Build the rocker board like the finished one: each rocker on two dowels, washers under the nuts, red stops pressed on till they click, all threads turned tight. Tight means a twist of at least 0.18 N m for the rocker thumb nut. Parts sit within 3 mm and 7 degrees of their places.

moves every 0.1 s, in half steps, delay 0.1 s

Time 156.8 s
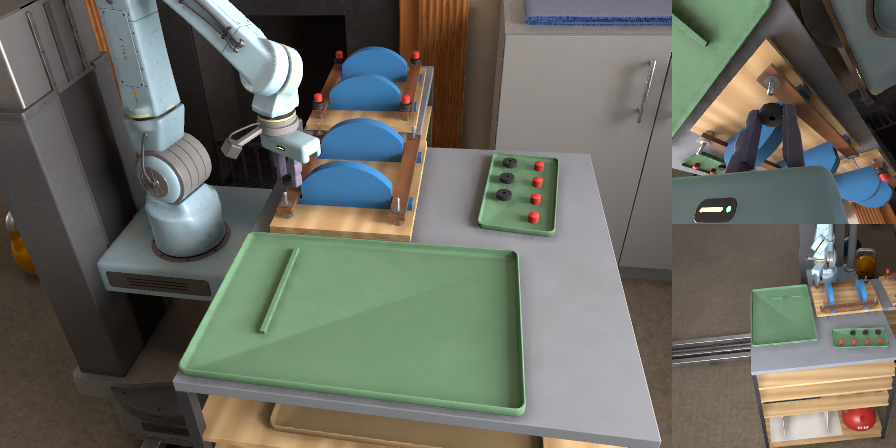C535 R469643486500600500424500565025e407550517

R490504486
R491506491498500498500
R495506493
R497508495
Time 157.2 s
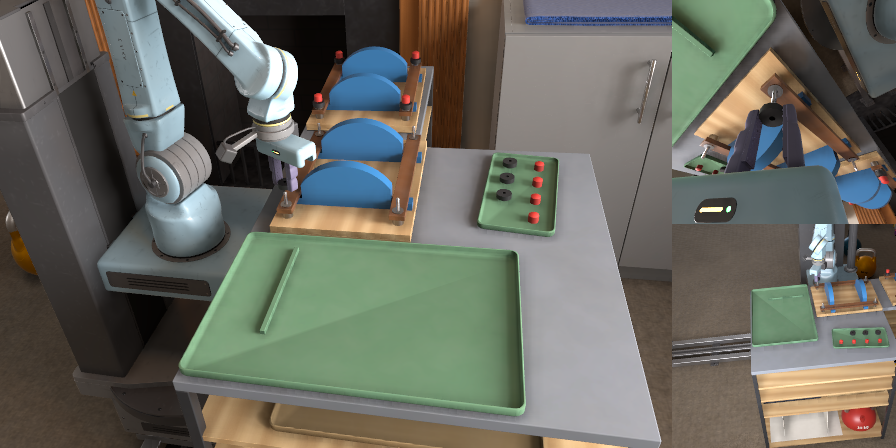C535 R467644483501600500424501565025e407550517

R500510500
R502508502
R502508502
R500508500
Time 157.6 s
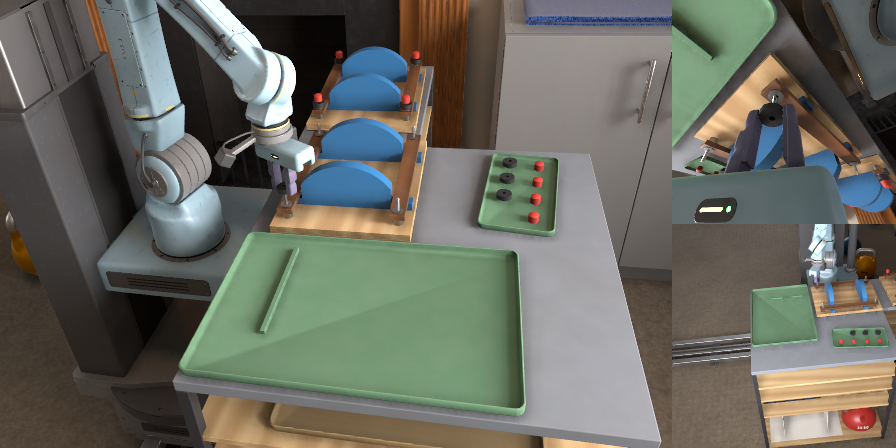C535 R467646483501600499424501565025e407550517

hold
R500508500
hold
hold
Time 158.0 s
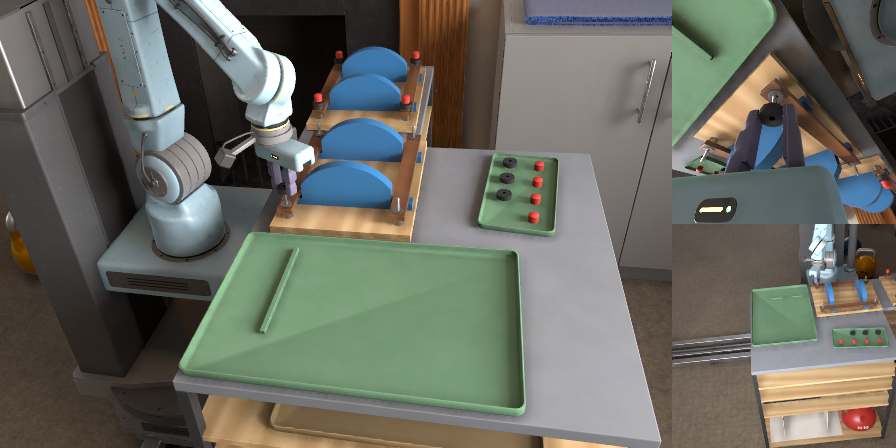C535 R467646483501600499424501565025e407550517

hold
hold
R500516500
R500530500
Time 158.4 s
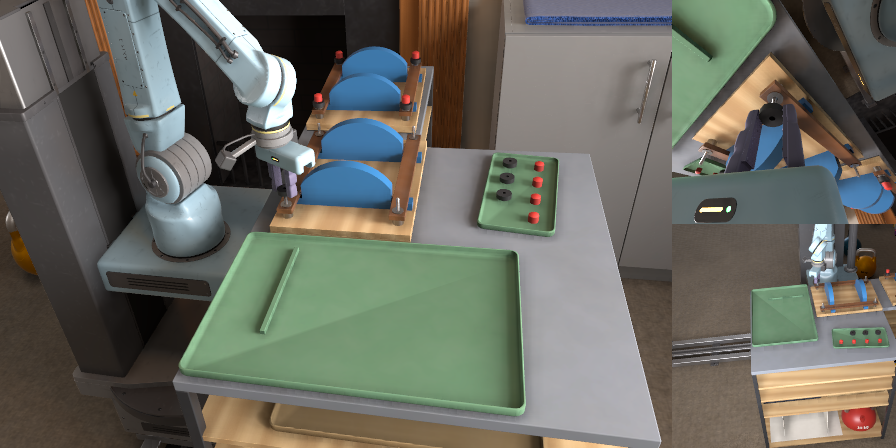C535 R467647483501600499424501565025e408550516

R500524500
hold
hold
R504502503500540500500
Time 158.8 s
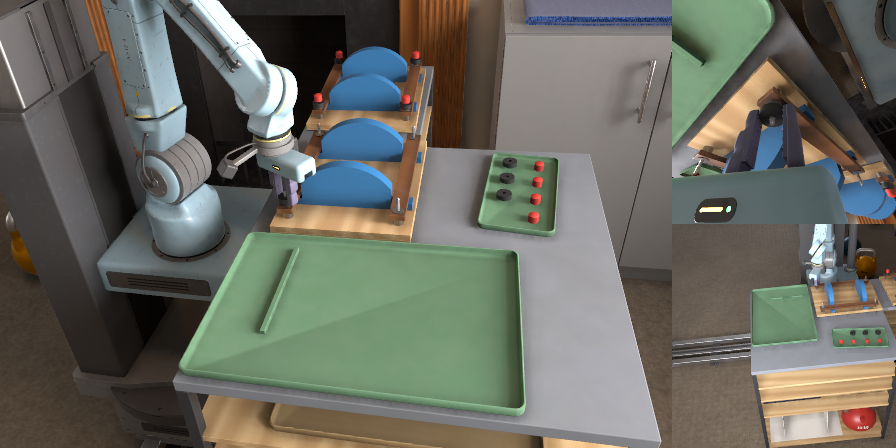C535 R467651483501600500424501565025e411550515

R508502503500580500500
R510502503500594500500
R512502502500596500500
R512502500500596500500
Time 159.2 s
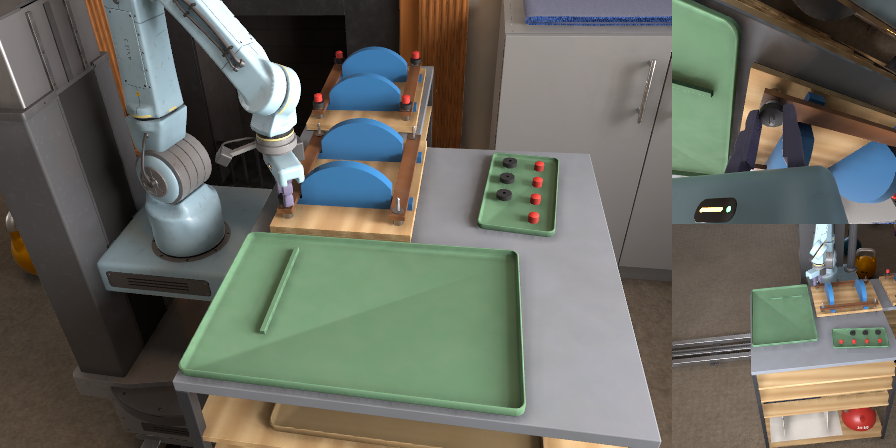C535 R468651484501600500471501596025e411550515

R512502498500596498500
R513502496500596498500
R511502493500598500500
R511502492500598500500
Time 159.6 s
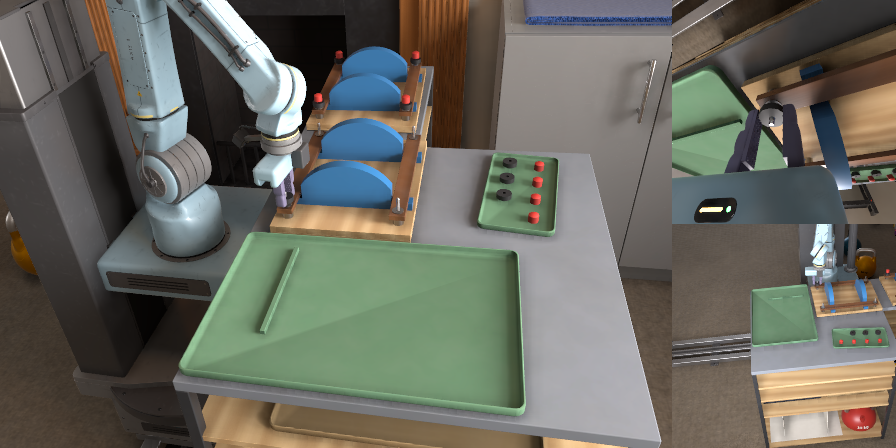C535 R470651484501600499541500591025e413550514

R510502489500600498500
R508502487500600498500
R506502487500600498500
R504502484500600498500
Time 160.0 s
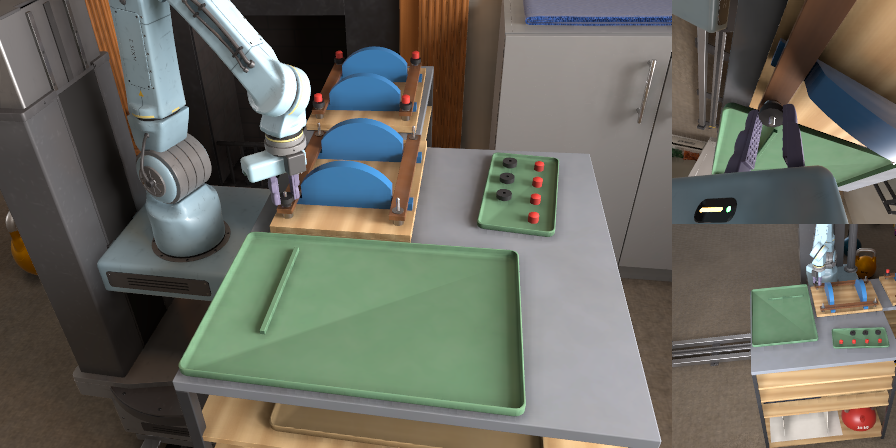C535 R472651482501600499592500539025e415550513

R500502484500602498500
R498502484500602498500
R496502485500602498500
R494502485500604498500
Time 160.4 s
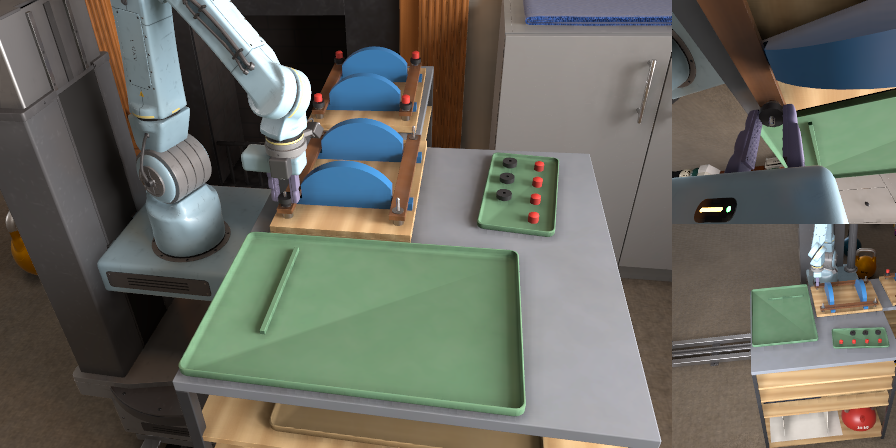C535 R472651480501600500593499464025e416550512

R492502487500604500500
R490502488500602500500
R489502492500602500500
R487502494500600500500
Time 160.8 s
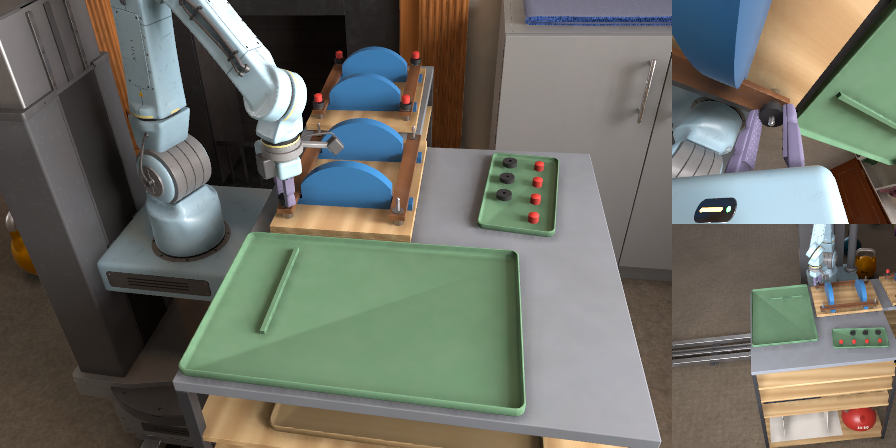C535 R470651478501600500542500409025e416550512

R486502496500602500500
R488502498500596500500
R492502499500562500500
R496502499500524500510
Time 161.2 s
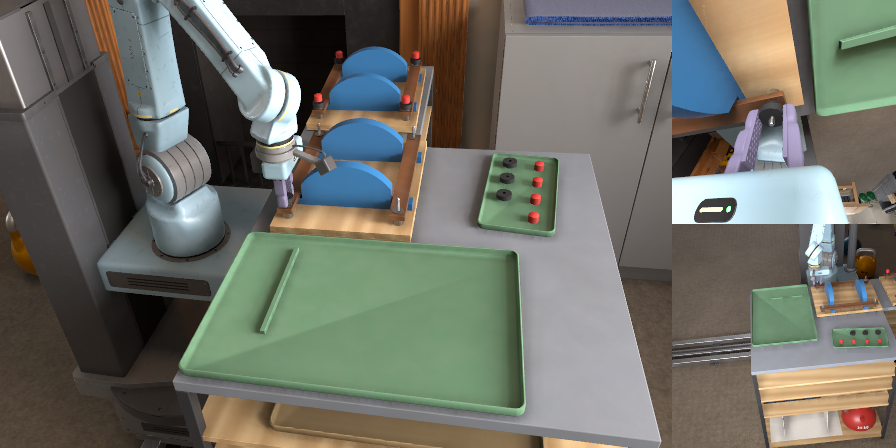C535 R468651478501600500473500404025e415550513

R496502497500506500509
R499502496500496500500
R505502495500462500500
R511502495500422500500
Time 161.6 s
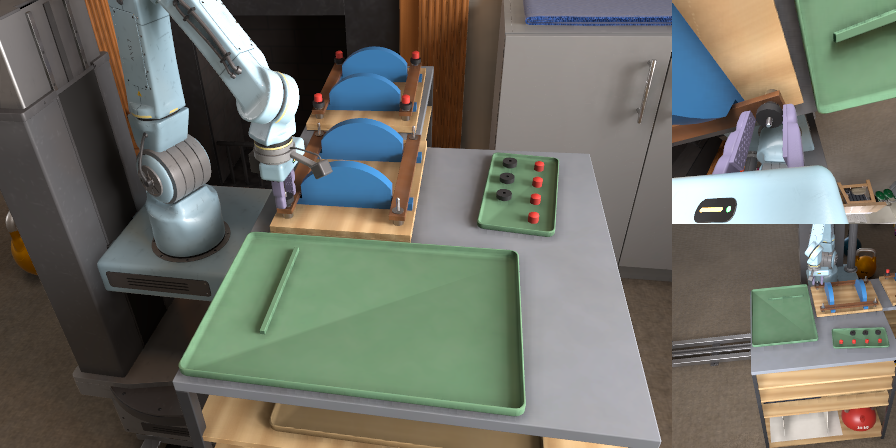C535 R468652477501600500473500404034e414550513

R512502498500402500500
R514500500500398500500
R514500504500398500500
R511500508498400500500
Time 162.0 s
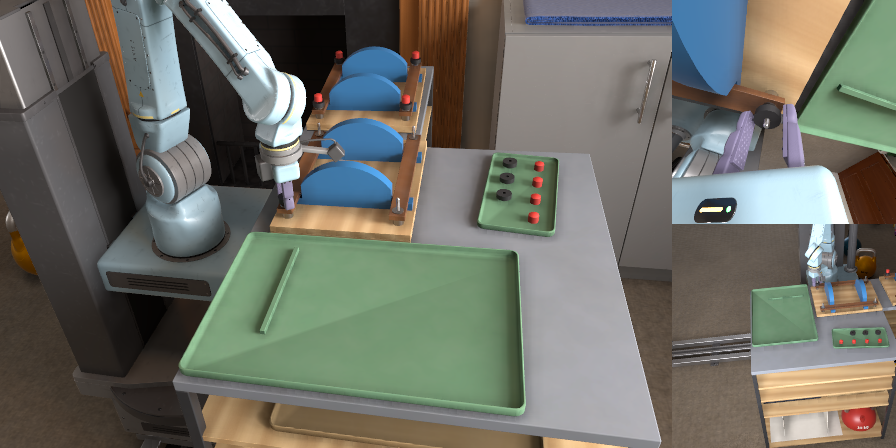C535 R471652477501600500544500410034e417550512

R509500509498400500500
R508500511500400500500
R506500513500398500500
R502500512500400500500
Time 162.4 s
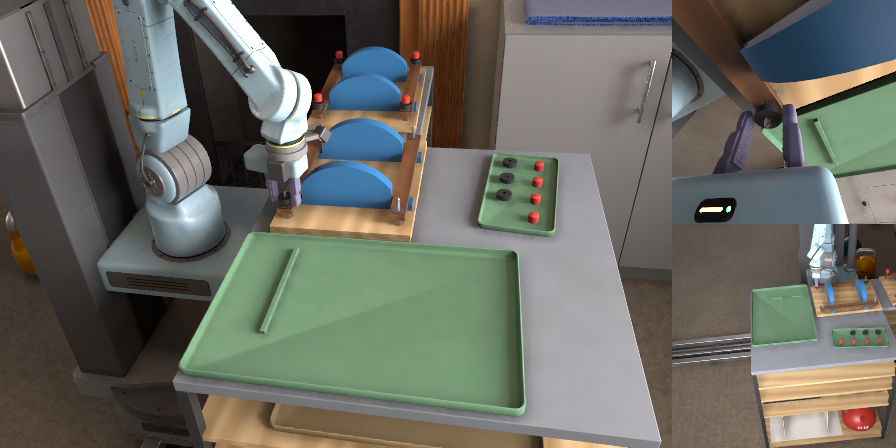C535 R473652479501600500594499466034e417550512

R500500514500400500500
R498500514500400500500
R496500514498398500500
R492500511498400500500
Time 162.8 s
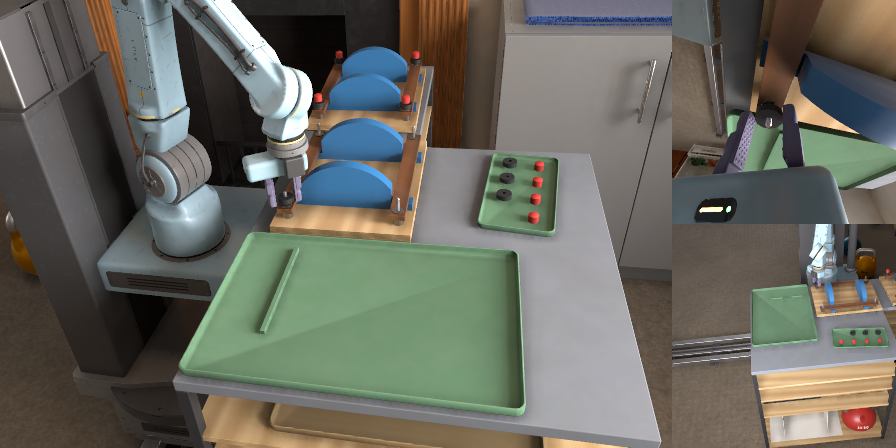C535 R473652482501600500591499541034e416550512

R490500511500402500500
R489500508500404500500
R489500507500404500500
R487500504498404500500
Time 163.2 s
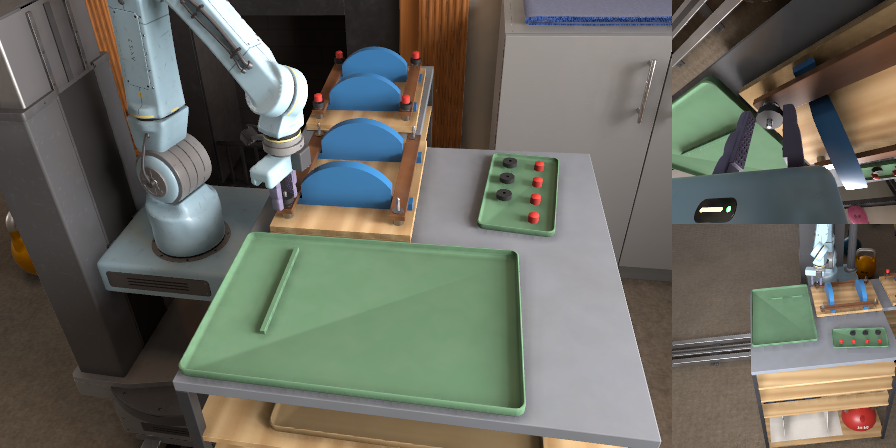C535 R470652484501600500539500592034e414550514

R488500500498406500500
R486500498500406500500
R488500496500406500500
R489500494500408500500
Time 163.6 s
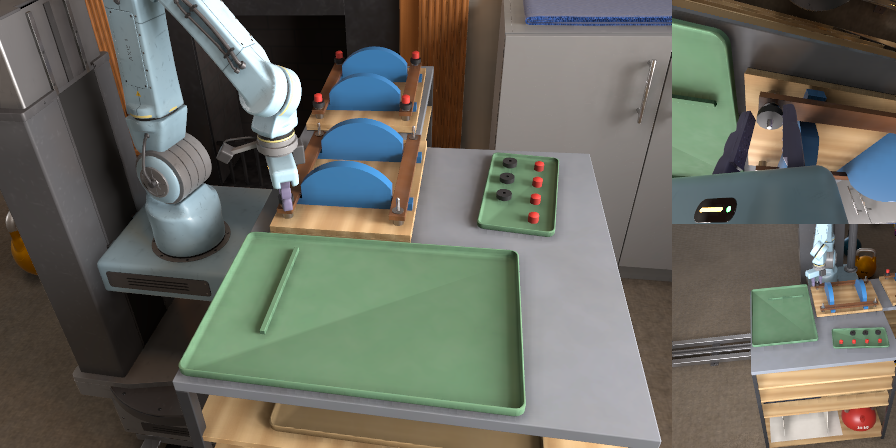C535 R468652484501600500469500595034e412550514

R489500492500408500500
R491500491500408500500
R493500491498408500500
R495500489498408500500
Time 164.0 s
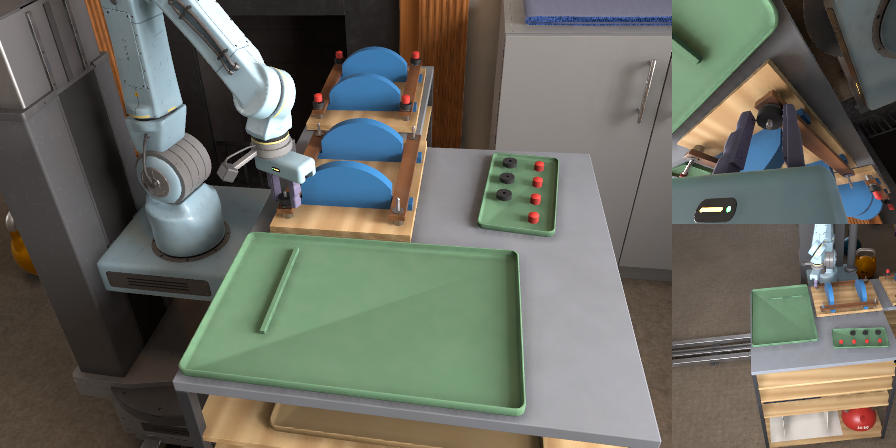C535 R466652483501600500415501552034e411550514

R496500487500408500500
R500500488500408500500
R502500488500408500500
R504500488500416500466
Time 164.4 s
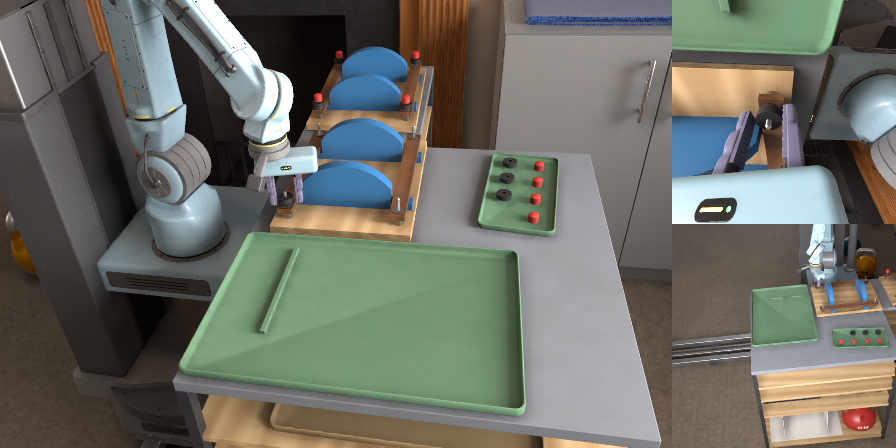C535 R465652480501600500401501485034e411550514

R505500495500450500500
R506500501
hold
hold
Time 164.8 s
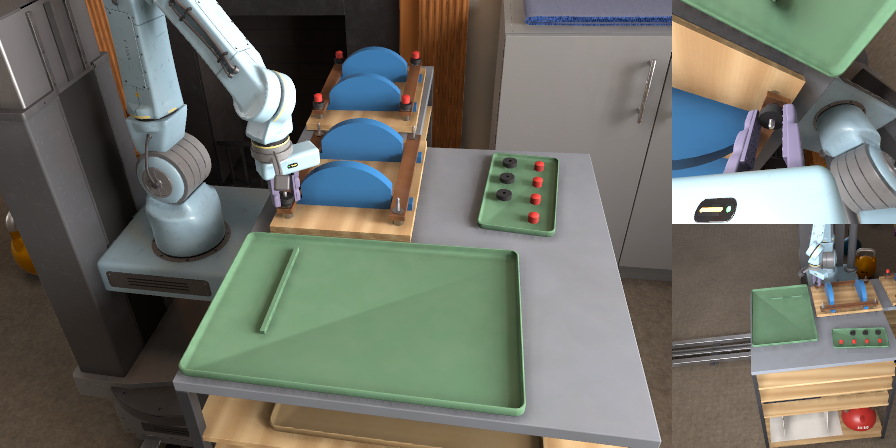C535 R466652479501600500411501455026e412550513

hold
hold
R497500504500540500500
R497500508500578500500
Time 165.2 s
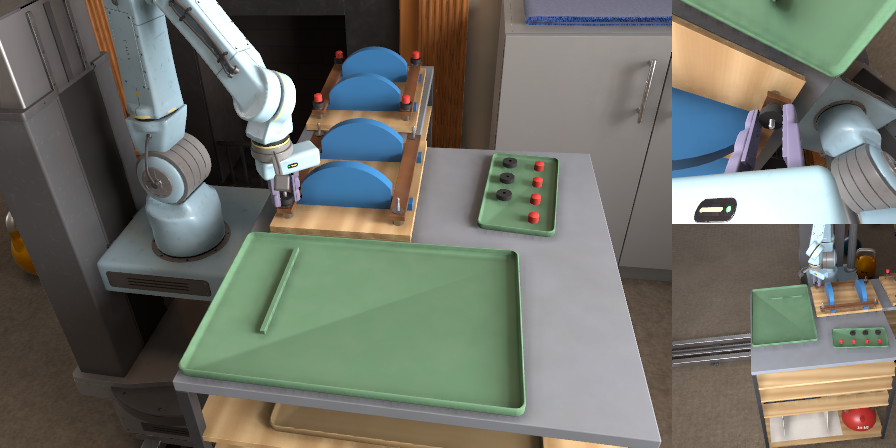C535 R466652479501600500409501459025e412550513

R497500510500590500500
R499500510500592500500
R503500510502594500500
R505500511502594500500
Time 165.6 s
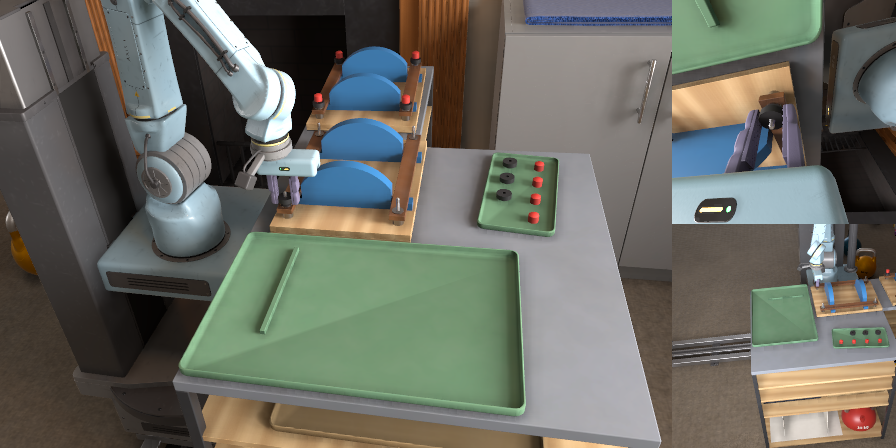C535 R466652481501600499403501526025e411550514

R507500509500594500500
R507500507500592500500
R509500505500592498500
R512500504500594500500
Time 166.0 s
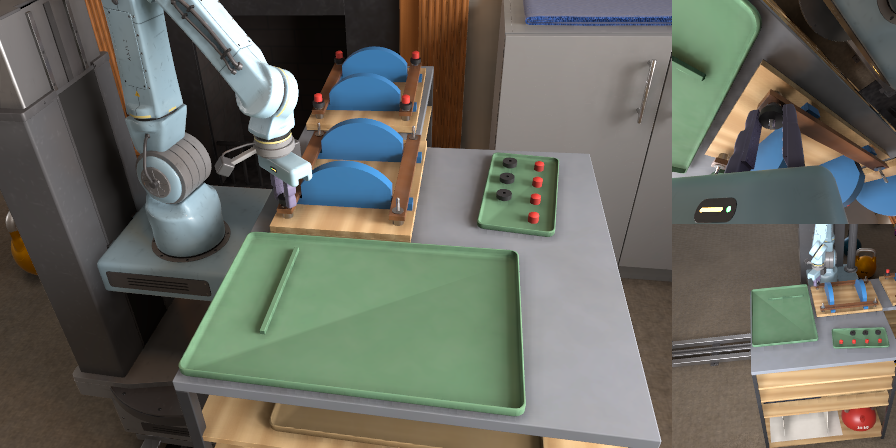C535 R467652483501600499443501582025e411550514

R512500502502596500500
R514500500500598498500
R512500498500598498500
R513500496500596498500
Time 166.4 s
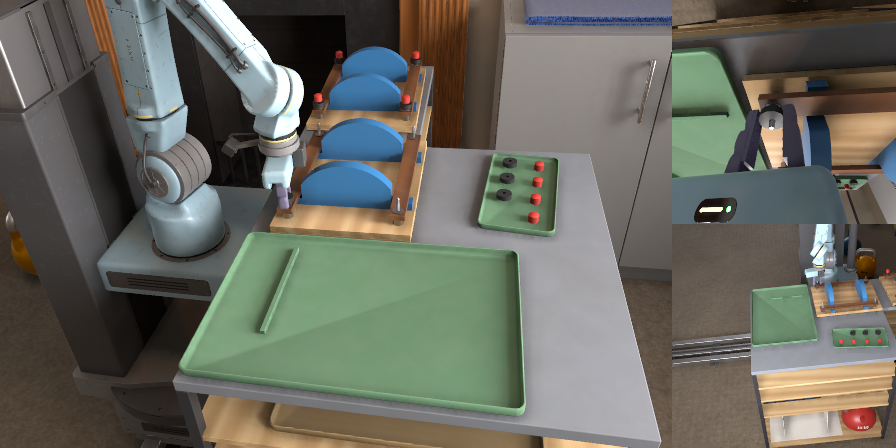C535 R469652484501600500513500599025e413550514

R513500494500596498500
R511500492500596498500
R510500489500598498500
R508500487500600498500
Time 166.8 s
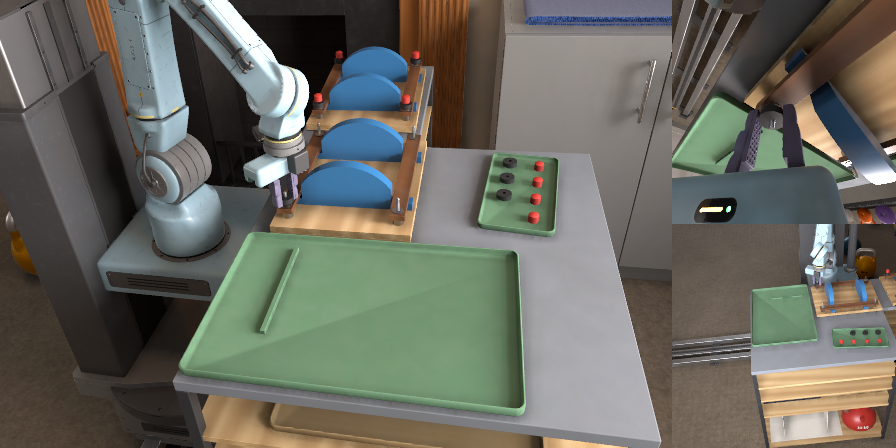C535 R471652483500600500576500565025e415550513

R506500485500600498500
R504500484500600498500
R500500484500600498500
R498500484500602500500
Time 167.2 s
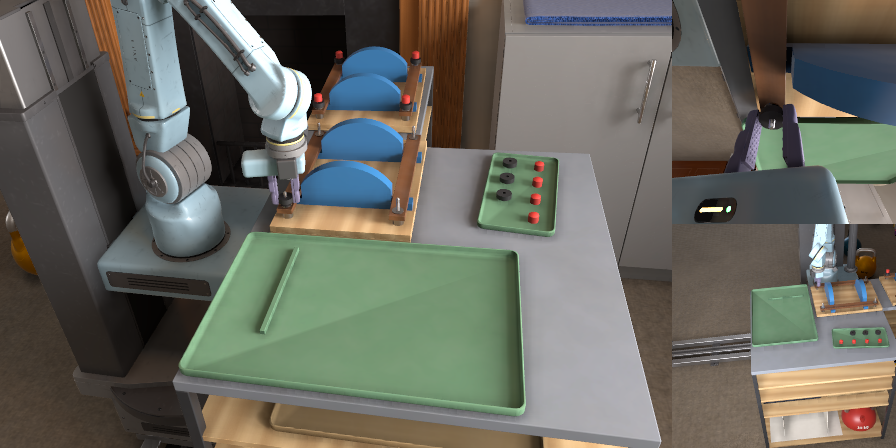C535 R472652481501600500600499495025e416550512

R496500485500602500500
R494500485500602500500
R492500487500600500500
R490500488500600500500
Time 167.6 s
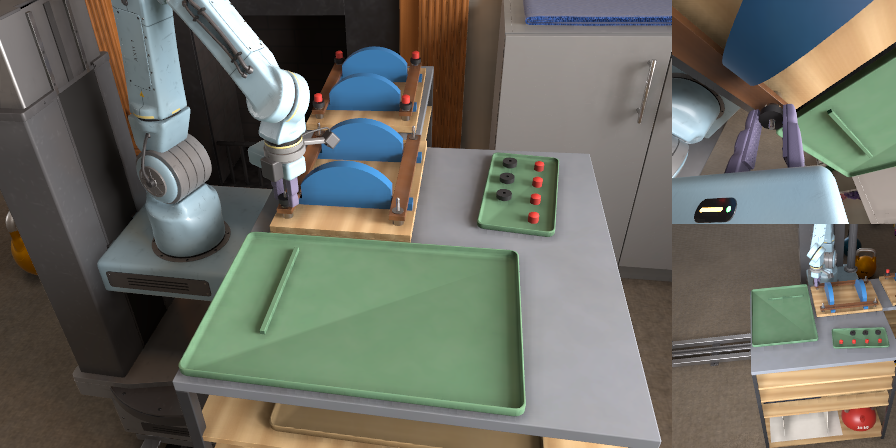C535 R471652479501600500568500426025e417550512

R487500490500602500500
R487500494500600500500
R486502496500600500500
R488502498500584500500
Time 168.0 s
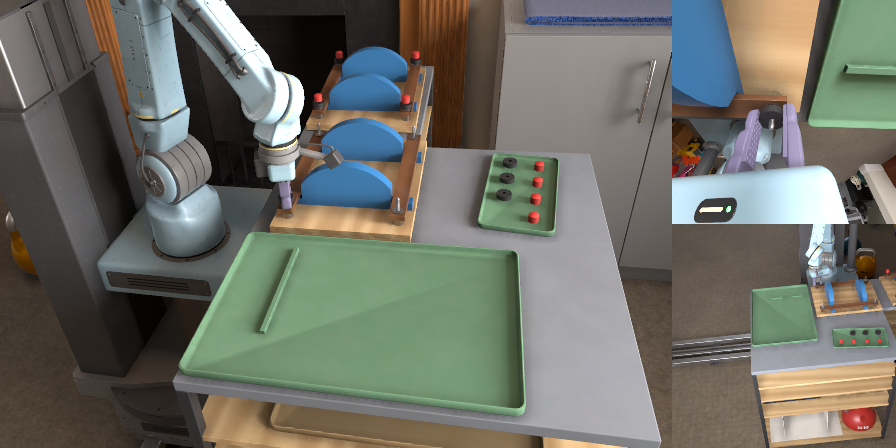C535 R469652478501600500497500400025e416550512

R492500499500546500500
R496500497500514500510
R497500495500500500509
R499500494500484500500
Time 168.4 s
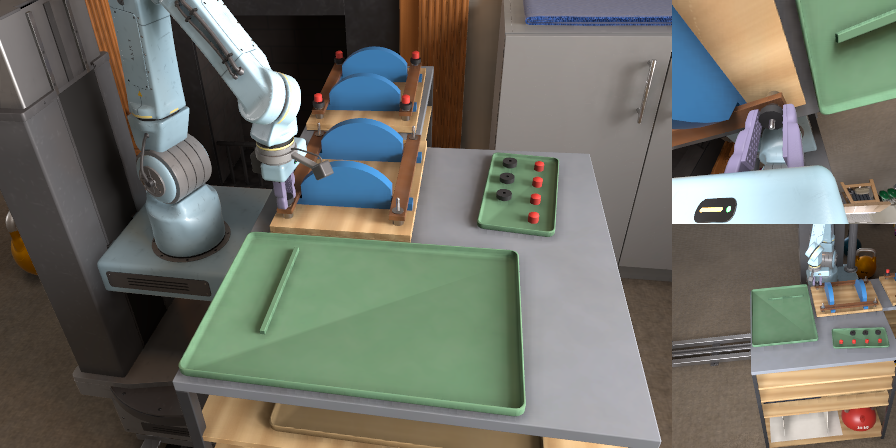C535 R468652478501600500468500405025e415550513

R503500492500446500500
R509500493500414500500
R512500500500400500500
R512500502500400500500
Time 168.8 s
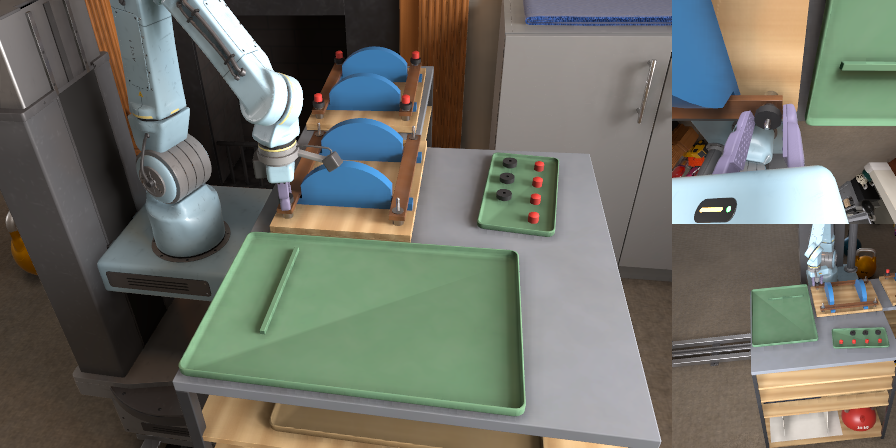C535 R470652477501600500513500401034e416550512

R513500506500400500500
R511500508500398500500
R509500509498398500500
R508500511498398500500
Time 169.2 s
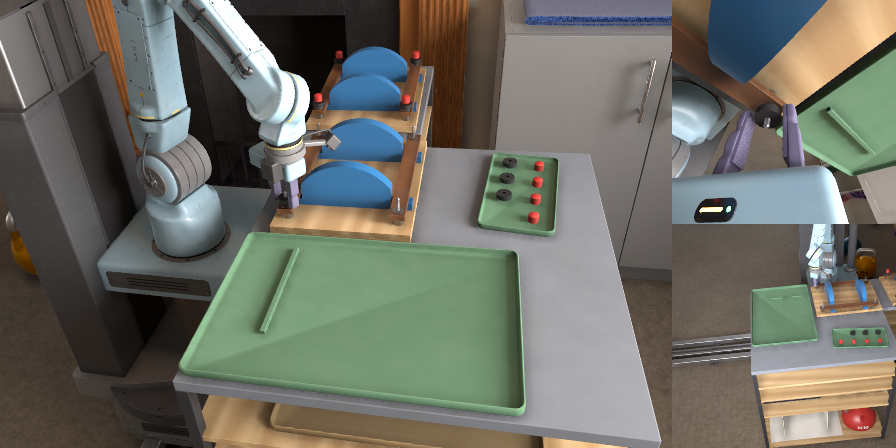C535 R472652478501600500578499437034e417550511

R506500513500398500500
R502500514500398500500
R498500514500400500500
R496500514500400500500
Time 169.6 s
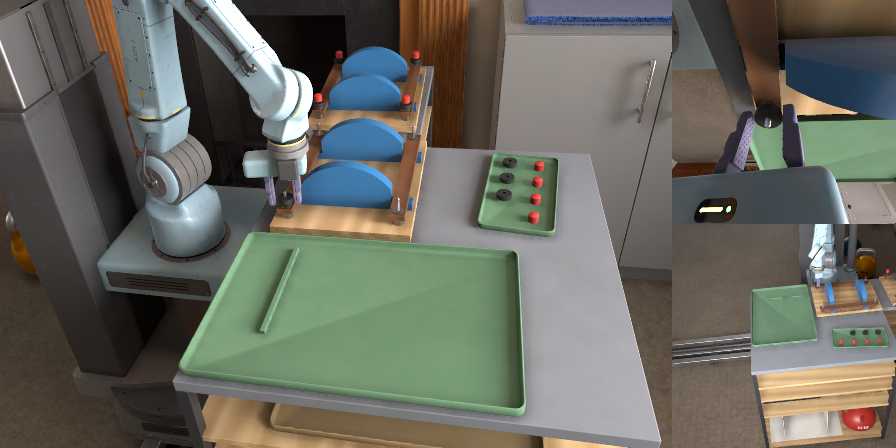C535 R473652481501600500599499510034e417550512

R494500513500400500500
R492500511498400500500
R491500509498404500500
R489498507500404500500
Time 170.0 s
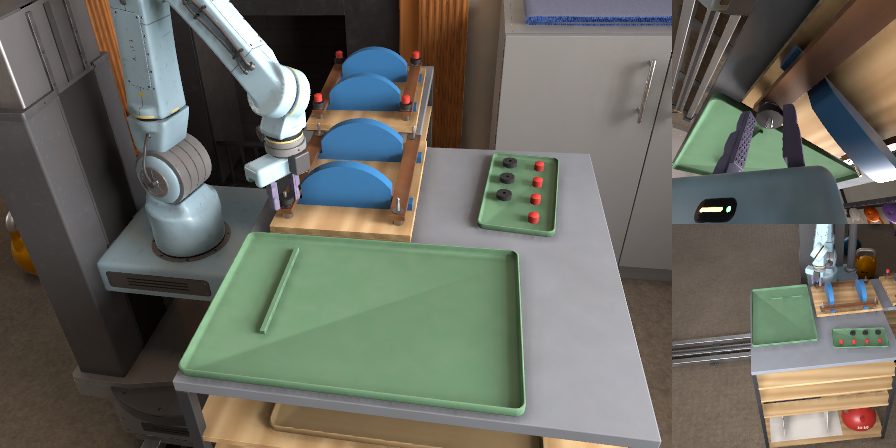C535 R471652483501600500566499575034e415550513

R489500505500404500500
R487500504500404500500
R488500502498406500500
R488500498498408500500
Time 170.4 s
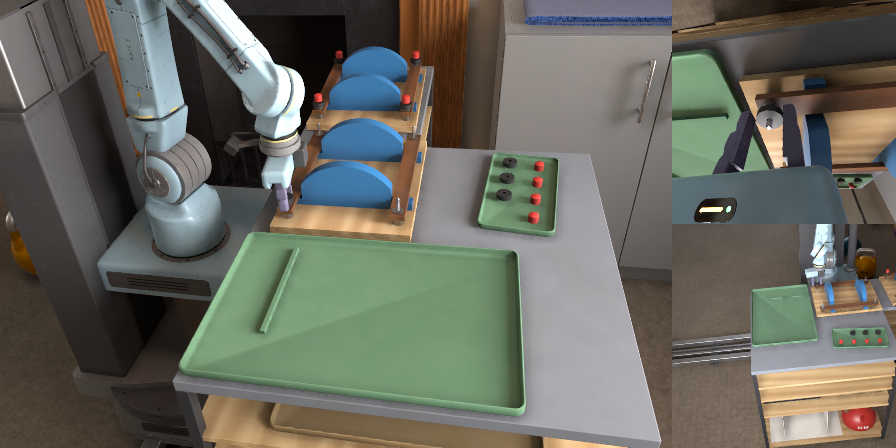C535 R469652485501600500498500600034e413550514

R488500496500408500500
R489500494500406500500
R489500492500408500500
R491500491500408500500
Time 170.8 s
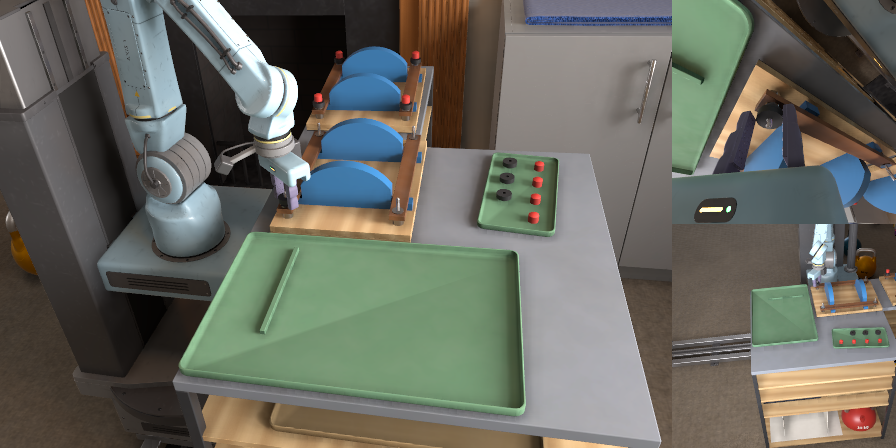C535 R466652484501600500434501575034e411550514

R493500489500408500500
R496500487500408500500
R498500488500408500500
R500500488500406500500
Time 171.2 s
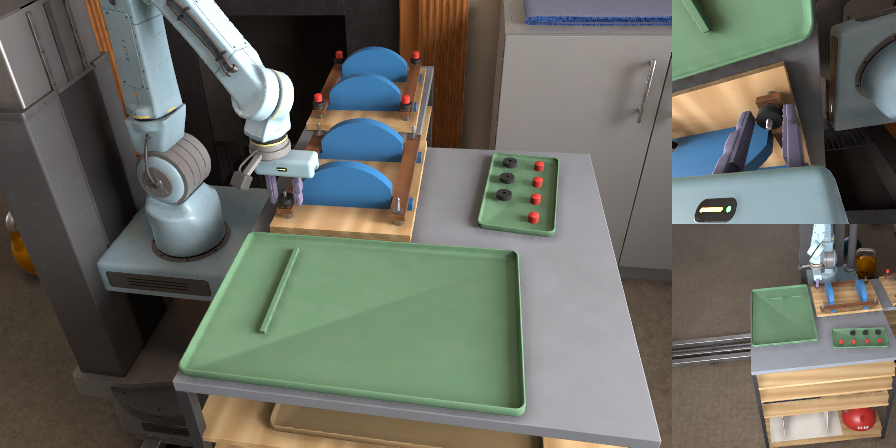C535 R465652481501600500401501515034e410550514

R502500488498406500500
R503500490500426500466
R505500497500462500500
R506500501
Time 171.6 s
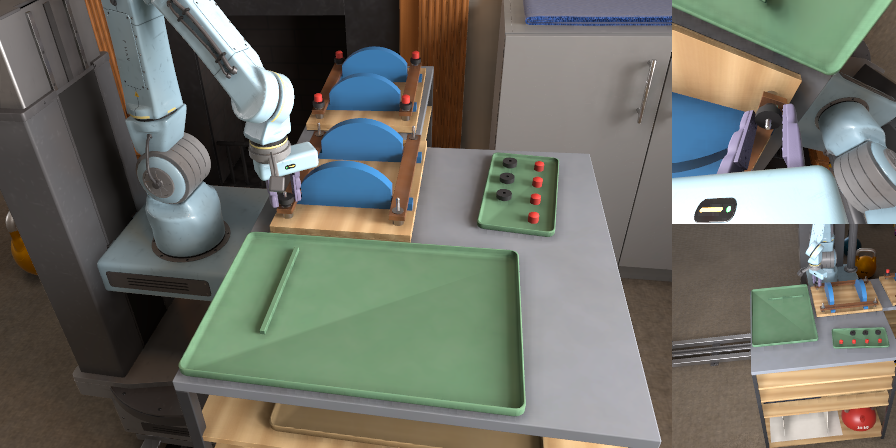C535 R466652479501600500410501456028e411550513

hold
hold
hold
hold
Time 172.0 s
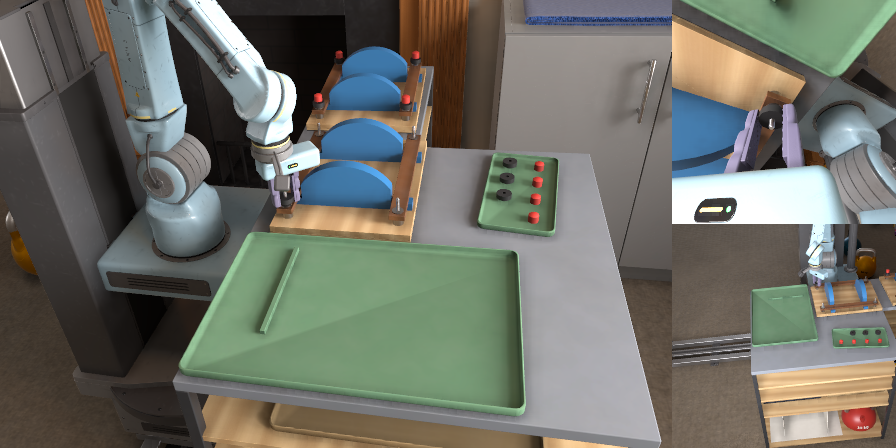C535 R466652479501600500411501455025e412550512

R497500504500540500500
R497500508500580500500
R497500510500592500500
R501500510500592500500
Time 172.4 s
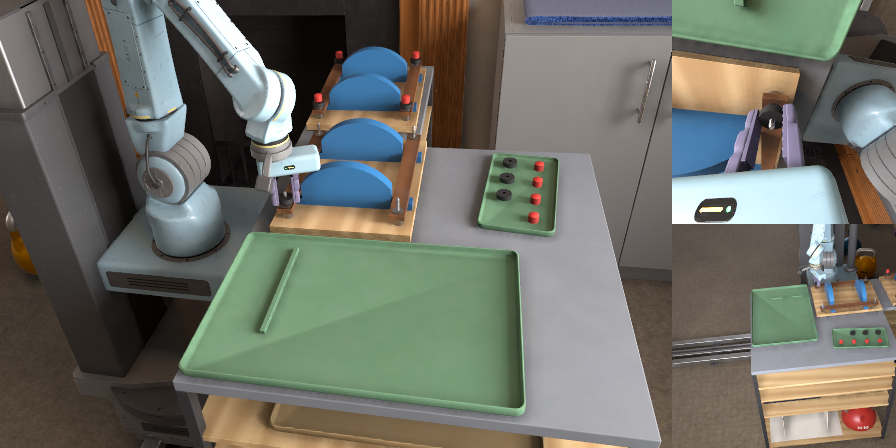C535 R466652480501600500400501492025e411550513

R503500510500592500500
R505500509500594498500
R507500509500594498500
R509500507500592498500
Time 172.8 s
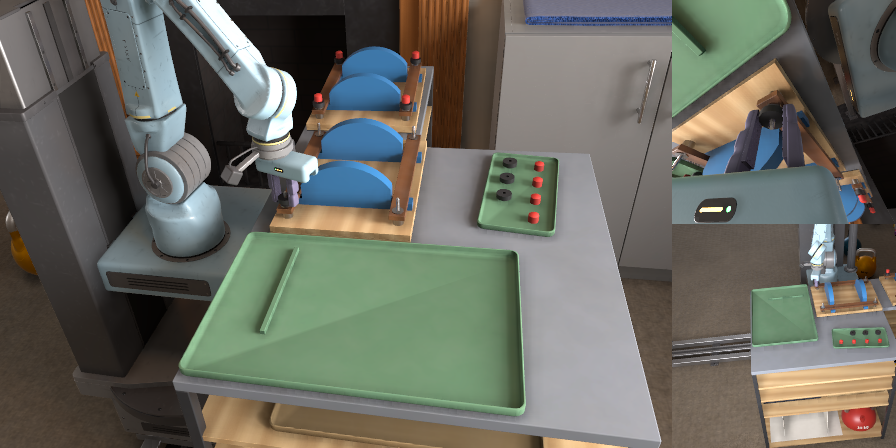C535 R466652482501600500419501558025e411550514

R509500505500592500500
R512500504500594500500
R512500502500594498500
R512500500500596498500
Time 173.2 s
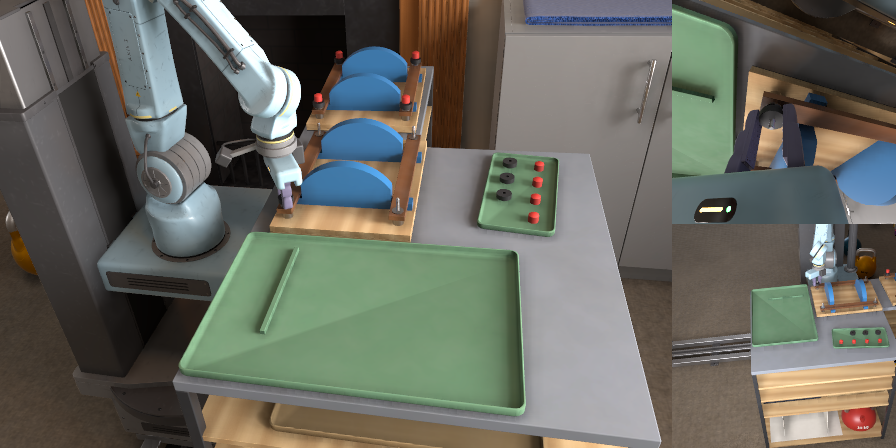C535 R468652484501600500477501597025e412550514

R512500498500596498500
R513500496500598498500
R513500494500596498500
R511500492500596498500
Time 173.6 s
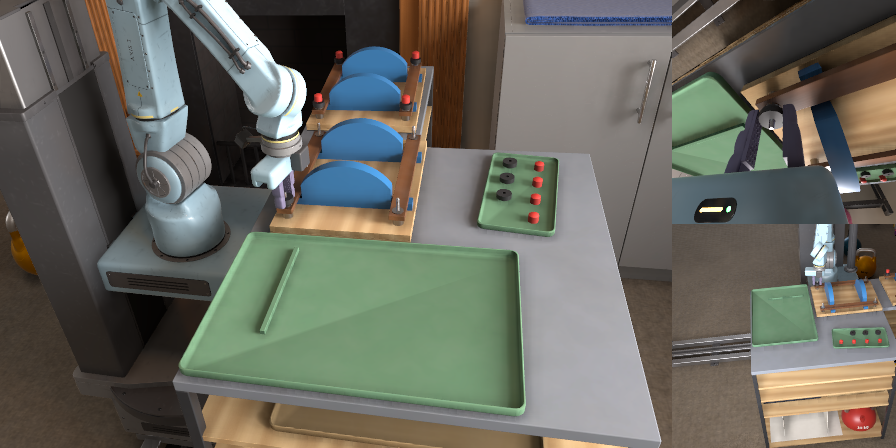C535 R470652484501600500548500588025e414550513

R510500489500596498500
R508500487500600498500
R506500485500600498500
R504500484500602498500
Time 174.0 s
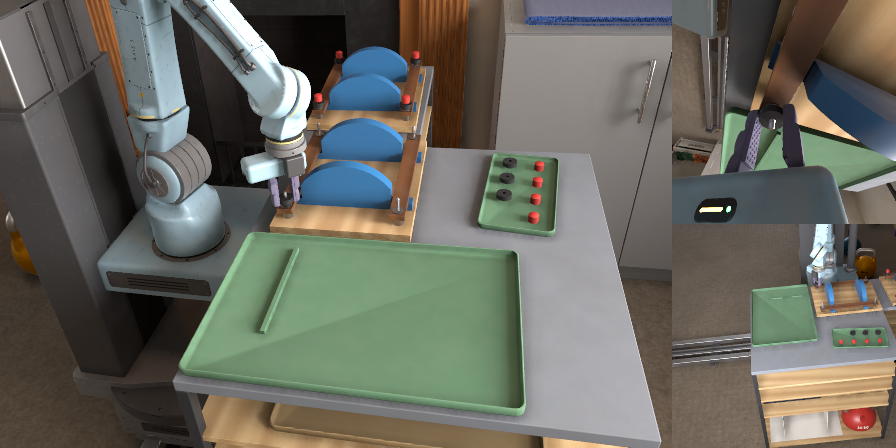C535 R472652482500600500595500532025e416550513

R502500484500600498500
R498500484500602498500
R496500485500600498500
R494500485500600500500
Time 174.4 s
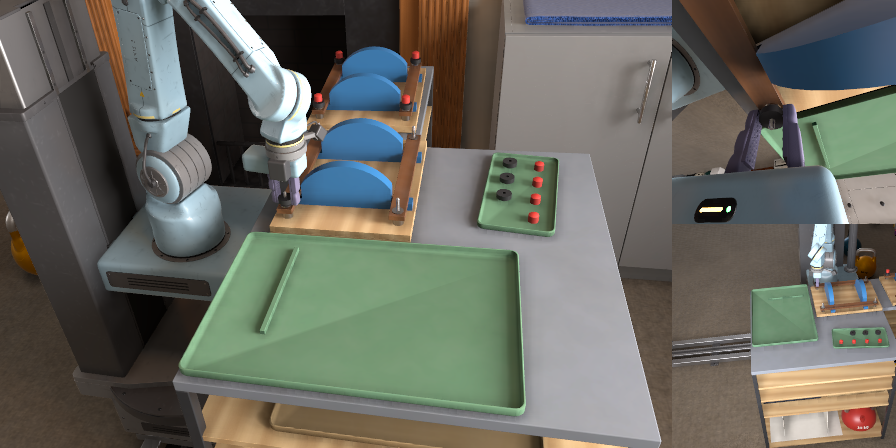C535 R472652480501600500590499457025e417550512

R492500487500600500500
R490500488500602500500
R487500490500602500500
R487500494500600500500
